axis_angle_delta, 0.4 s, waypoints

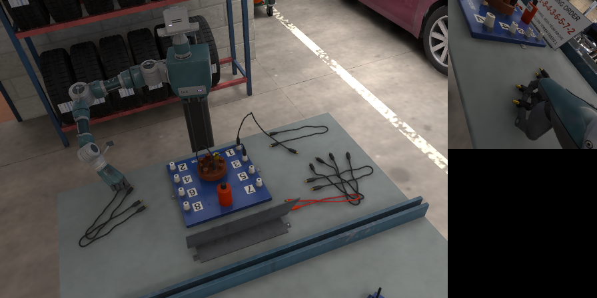R 499 -333 -15, -3 3 -100, 59 81 0, 1, tips 18 38 105, 21 63 107, 6 43 67, -10 40 60, -21 40 55. Base. Camera 1705 208 1283, -73 -3 -68, 4 100 -9

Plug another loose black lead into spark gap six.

position: 0.0 -0.1 4.6; rotation: 0.65 -0.18 -0.74 0.1; gripper: 0.0; thumb: 0.1 1.2 -0.7; index: 0.0 -1.5 -0.8; middle: 0.0 0.0 -0.4; ring: 0.0 0.1 -0.3; little: 0.0 0.1 -0.3
base: 0.0 0.0 0.0
